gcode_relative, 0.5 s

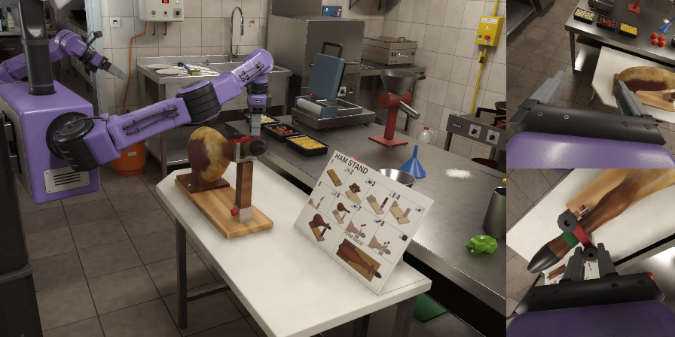R 619 -198 348, 1 1 -100, 51 86 1, 27. L 425 441 435, 82 -1 -58, -1 -100 0, 94. Base. Camera -222 -1269 774, 57 73 -38, 80 -60 4

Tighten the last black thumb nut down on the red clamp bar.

T1 G91 G1 X0.2 Y1.4 Z-0.3 A-0.2 B0.2 C-23.3 S0.1
